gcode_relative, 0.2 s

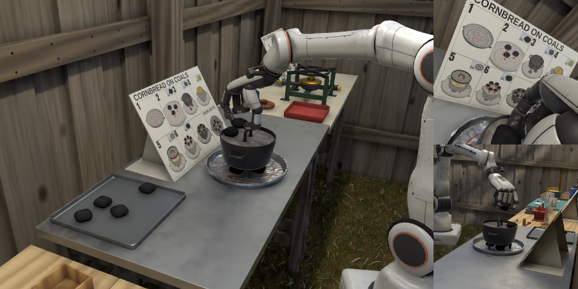R 462 -420 181, 1 1 -100, 71 -70 1, 23, tips 24 36 155, 24 97 156, 9 64 89, -15 60 80, -31 59 73. Base. Camera 428 708 638, 8 -90 -42, -99 -10 2

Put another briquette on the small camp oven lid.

G91 G1 X-26.6 Y-41.4 Z2.5 A0.2 B0.0 C-1.6 S8.0
